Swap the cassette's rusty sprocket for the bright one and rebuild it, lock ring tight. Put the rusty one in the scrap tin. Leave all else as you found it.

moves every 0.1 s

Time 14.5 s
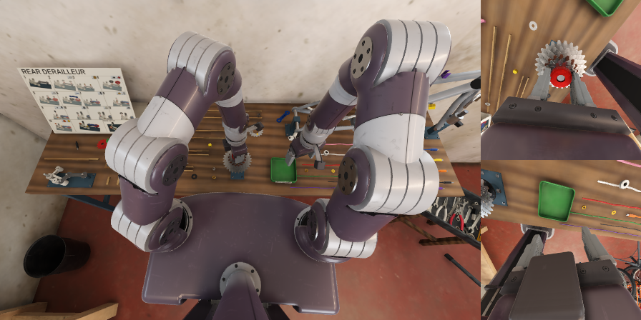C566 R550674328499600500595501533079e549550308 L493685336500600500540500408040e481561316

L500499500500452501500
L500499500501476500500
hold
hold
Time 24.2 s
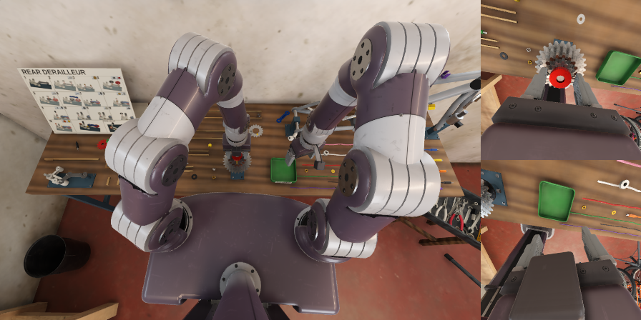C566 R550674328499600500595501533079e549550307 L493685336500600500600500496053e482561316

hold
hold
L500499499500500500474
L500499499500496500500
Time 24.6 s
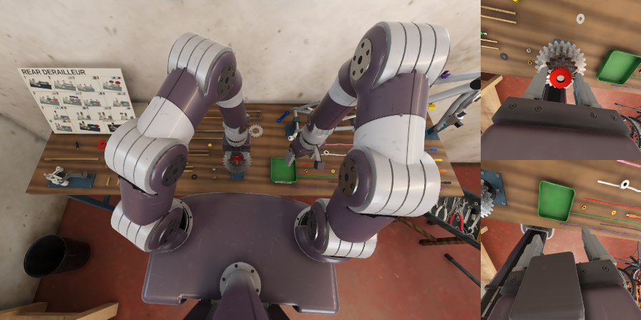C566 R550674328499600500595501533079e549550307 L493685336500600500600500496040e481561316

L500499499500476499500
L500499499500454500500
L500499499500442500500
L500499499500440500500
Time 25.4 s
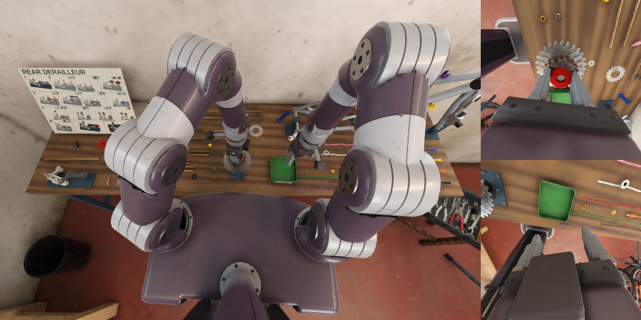C566 R550674328500600500595501533079e549550307 L493685336500600500517500599039e482561316

L501499500500440500500
L501499500500440500500
L501499500500441500500
L501499500500441500500
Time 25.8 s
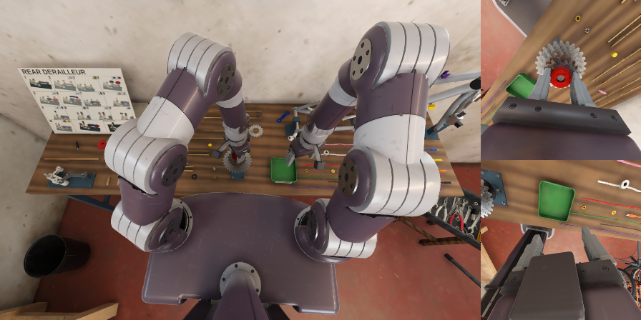C566 R550674328499600500595501533079e549550307 L493685336500600500435500576039e481561316

L501499500500440500500
L501499500500440500500
L500499500501441500500
L500499500501441500500
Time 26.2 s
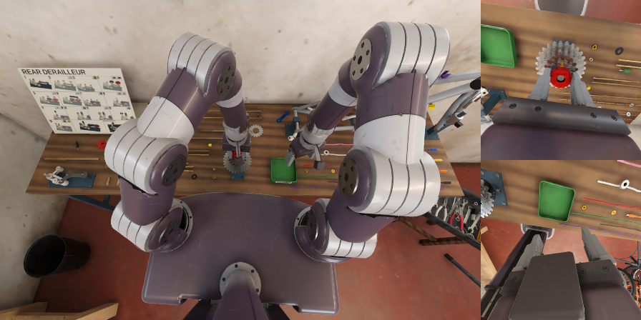C566 R550674328500600500595501533079e549550307 L493685336500600499400500499039e481561316

L500499501501440500500
L500499500500440500500
L500499500500441500500
L500499500500441500500
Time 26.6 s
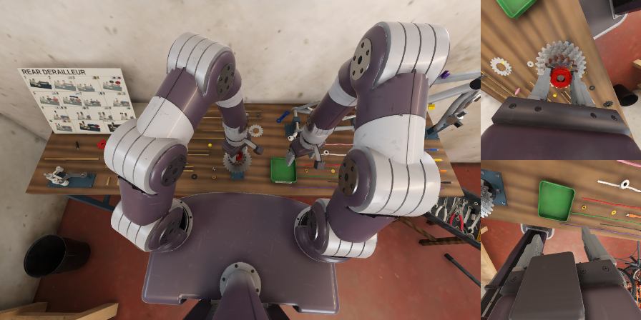C566 R550674328499600500595501533079e549550307 L493685336500600500437500423039e481561316

L500499500500441501500
L500499500500440501500
L500499500500440500500
L500499500500444500500
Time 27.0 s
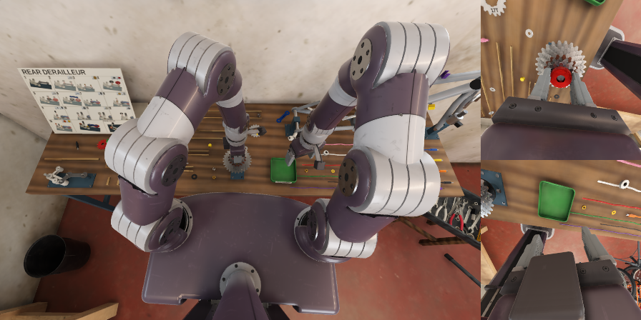C566 R550674328499600500595501533079e549550307 L493685336500600500519500402039e481561316

L500499500500465500500
L500499500500487500500
hold
hold
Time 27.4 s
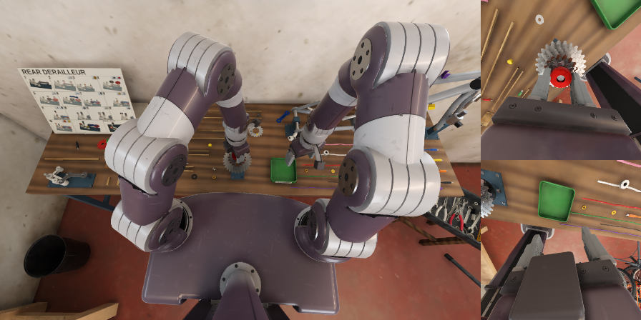C566 R550674328499600500595501533079e549550307 L493685336500600500549500413039e481561316

L500499500500500500513
hold
hold
hold
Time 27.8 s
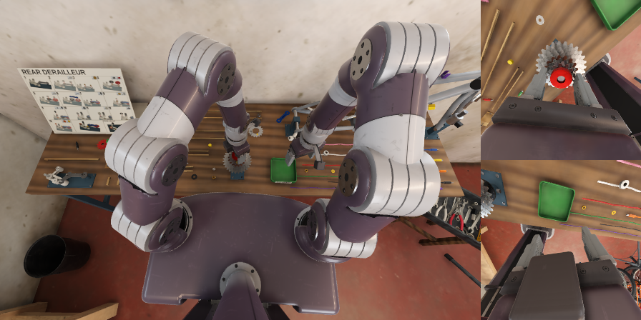C566 R550674328499600500595501533079e548550307 L494685336500600500549500413052e481561316

L499500498500505500500
L499500498500525500500
L499499499500546499500
L500499499500557499500
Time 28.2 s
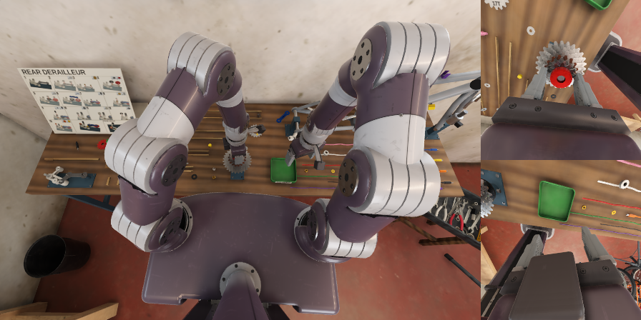C566 R550674328499600500595501533079e548550307 L493685336500600500506500400052e481561316

L499499499500559500500
L499499499500559500500
L500499499500559500500
L500500499500560499500
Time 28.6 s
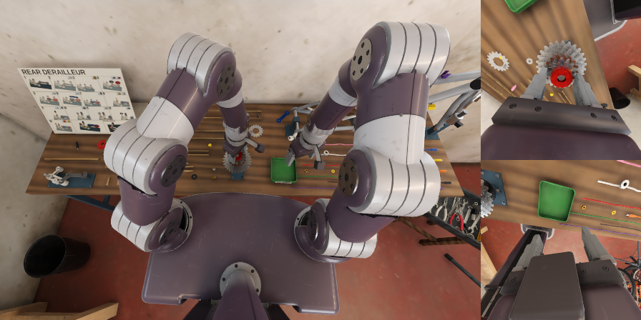C566 R550674328499600500595501533079e548550307 L494685336500600500435500424052e481561316

L499500499500560499500
L499499499500559500500
L499499499500559500500
L499499499500559500500
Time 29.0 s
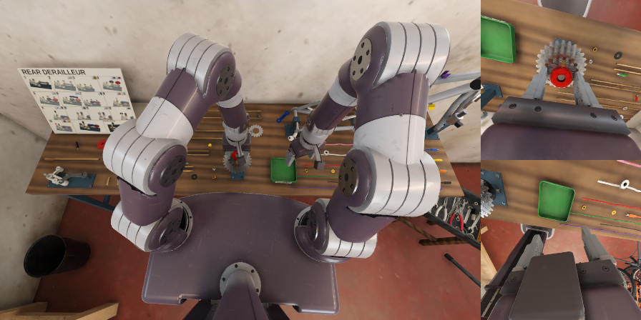C566 R550674328499600500595501533079e549550307 L493685336500600500400500501052e481561316

L500499499500560500500
L500499499500560500500
L499500499500559499500
L499500500500559499500
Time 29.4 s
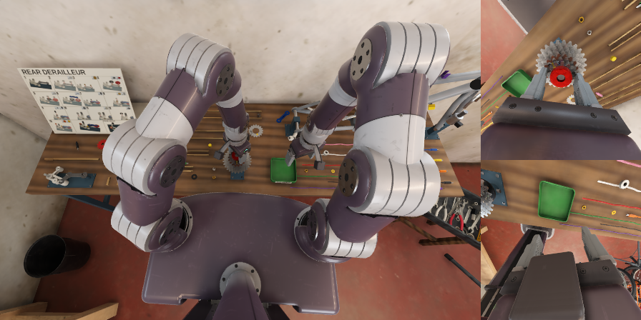C566 R550674328499600500595501533079e548550307 L493685336500600499446501584052e481561316

L499499500501559500500
L500499499501559500500
L500499498500560500500
L499499499500560500500
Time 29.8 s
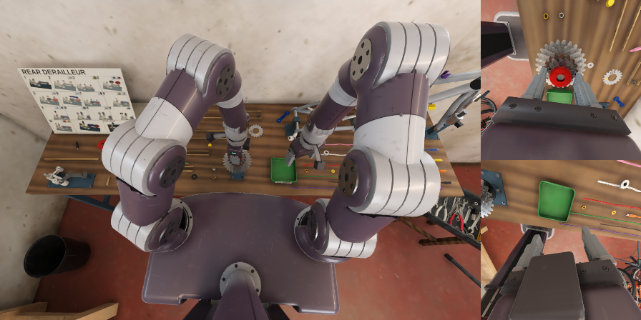C566 R550674328499600500595501533079e548550307 L493685336500600500530500595052e481561315

L499499500500559500500
L500500500500559499500
L500500499500559499500
L499499499501559500500
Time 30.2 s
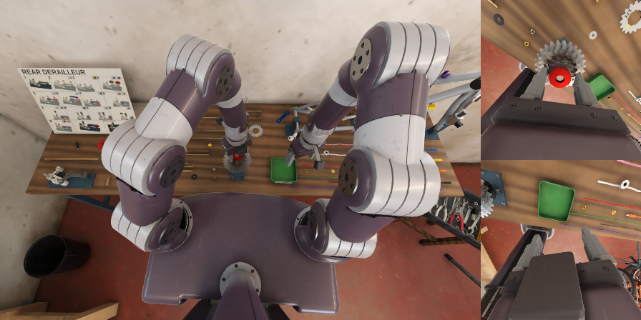C566 R550674328499600500595501533079e549550307 L493685336500600499592500538052e481562315

L499499499501555500500
L499499499500535500500
L500499499500513500500
L500499499
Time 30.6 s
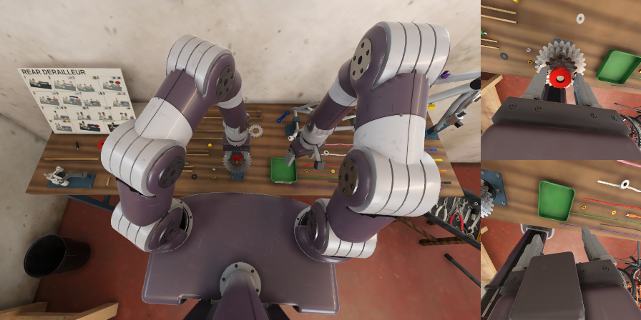C566 R550674328499600500595501533079e548550307 L493685336500600500600500497052e481562315

hold
L499499499500500499474
hold
L499499499500496500500
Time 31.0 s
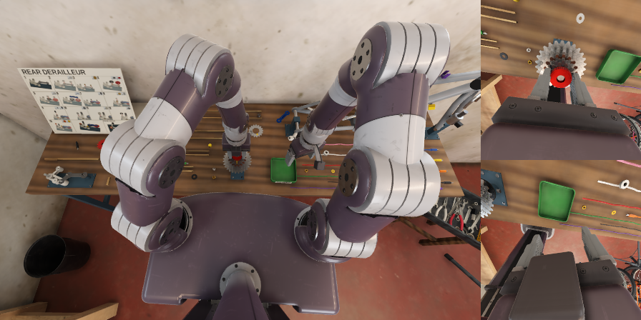C566 R550674328499600500595501533079e549550307 L493685336500600500600500497040e481561315

L500499499500476500500
L500499499500454500500
L500499499500442500500
L500499499500440500500
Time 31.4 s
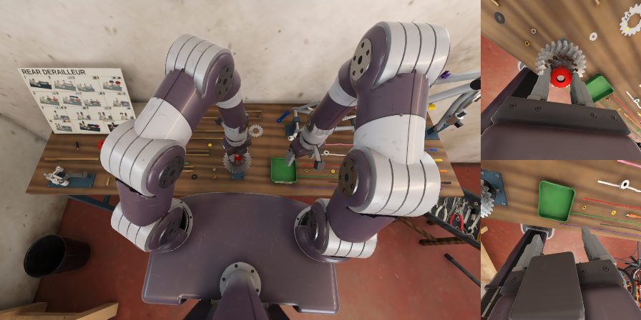C566 R550674328499600500595501533079e549550307 L493685336500600500580500560040e481561315

L501499499500440500500
L501499500500441500500
L501499500500441500500
L501499500500441500500
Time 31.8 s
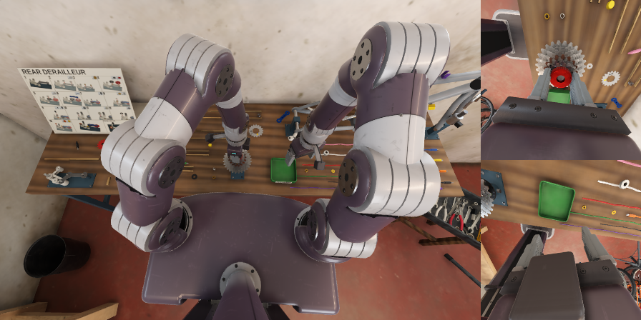C566 R550674328500600500595501533079e549550307 L493685336500600500506500600040e481561315

L501499500499441500500
L501499500499440500500
L501499500500440500500
L501499500500441499500
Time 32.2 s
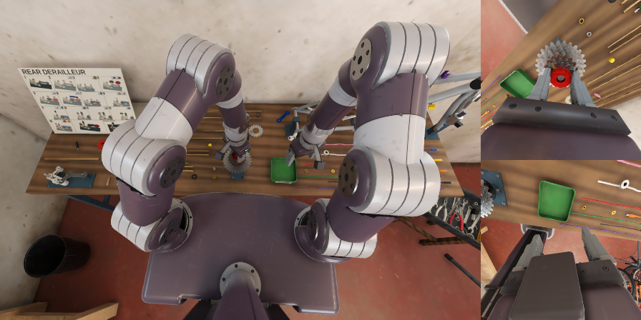C566 R550674328499600500595501533079e549550307 L493685336500600500427500569040e481561315

L501499500500441499500
L501499500500440500500
L501499500500440500500
L500499501500440499500
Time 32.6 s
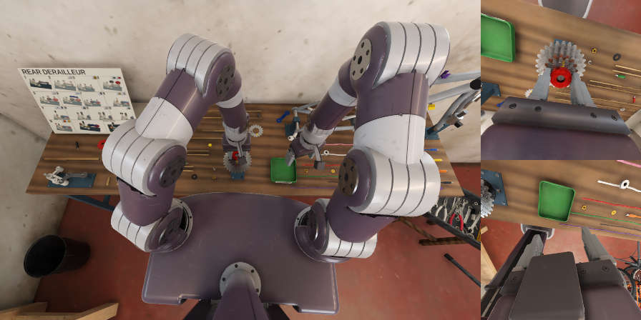C566 R550674328499600500595501533079e549550307 L493685336500600500401500488040e481561316

L500499501500441500500
L500499501500441500500
L500499500501440500500
L500499500501440500500
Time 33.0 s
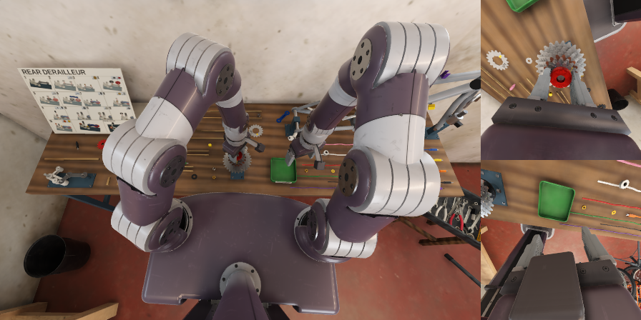C566 R550674328499600500595501533079e549550307 L493685336500600500437500423040e481561316

L500499500500441500500
L500499500500441500500
L500500500500440500500
L500499500500444500500
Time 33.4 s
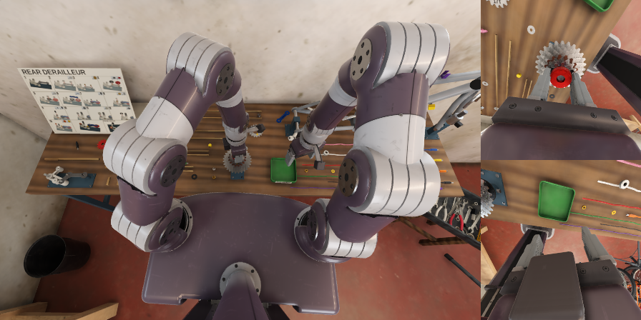C566 R550674328499600500595501533079e549550307 L494685336500600500519500402040e481561316

L499498500500465500500
L499497499501487500500
L500497499
hold
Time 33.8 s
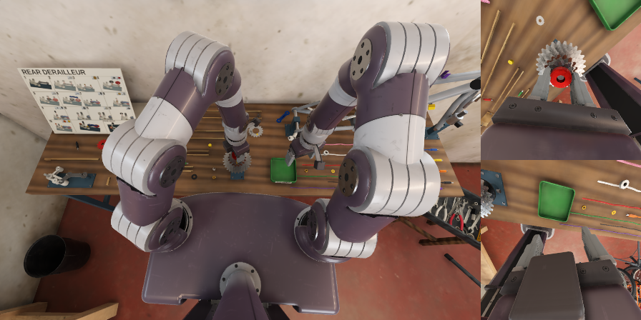C566 R550674328499600500595501533079e548550307 L493684336501600500549500413040e481560315

hold
L499501499
L499502499500500500530
hold
